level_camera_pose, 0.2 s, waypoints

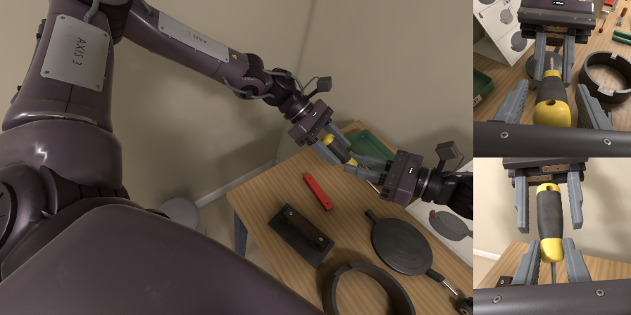R 270 426 294, -76 31 57, 61 0 80, 26. L 239 410 317, 71 46 -54, -60 -1 -80, 55. Base. Camera 1506, 0 81 59, 100 0 0
R567606324424531557561500580026 L560602329571546446440499420055 B500500500

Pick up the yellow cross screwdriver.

R567606324424531557560500580000 L560603329571546447440499420015
